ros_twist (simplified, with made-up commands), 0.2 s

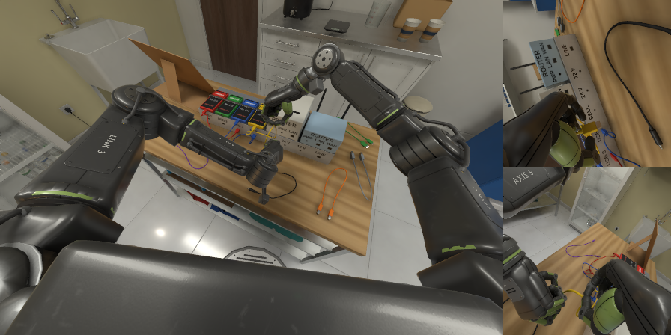R 524 -12 210, -18 4 -98, 15 99 1, 0, tips 18 39 108, 19 51 109, 7 45 63, -10 43 55, -22 42 51. L 486 18 109, 67 50 -54, -47 86 21, 16, tips 17 -25 106, 17 -69 108, 6 -44 74, -10 -40 66, -22 -39 59. Base. Head 7 57. Camera 95 8 603, 54 7 -84, 12 -99 0

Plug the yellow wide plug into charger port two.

right_twist: {linear: {x: 0.000, y: 0.000, z: 0.000}, angular: {x: 0.00, y: 0.00, z: 0.00}}
right_gripper: {position: 0.000}
right_thumb: {thumb_x: 0.000, thumb_y: 0.000, thumb_z: 0.000}
right_index: {index_x: 0.000, index_y: 0.000, index_z: 0.000}
right_middle: {middle_x: 0.000, middle_y: 0.000, middle_z: 0.000}
right_ring: {ring_x: 0.000, ring_y: 0.000, ring_z: 0.000}
right_little: {little_x: 0.000, little_y: 0.000, little_z: 0.000}
left_twist: {linear: {x: 0.018, y: 0.012, z: -0.005}, angular: {x: 0.00, y: 0.00, z: 0.00}}
left_gripper: {position: 0.016}
left_thumb: {thumb_x: 0.000, thumb_y: 0.000, thumb_z: 0.000}
left_index: {index_x: 0.000, index_y: 0.000, index_z: 0.000}
left_middle: {middle_x: 0.000, middle_y: 0.000, middle_z: 0.000}
left_ring: {ring_x: 0.000, ring_y: 0.000, ring_z: 0.000}
left_little: {little_x: 0.000, little_y: 0.000, little_z: 0.000}
cmd_vel: {linear: {x: 0.000, y: 0.000}, angular: {z: 0.00}}
head: {pan: 0.00, tilt: 0.00}
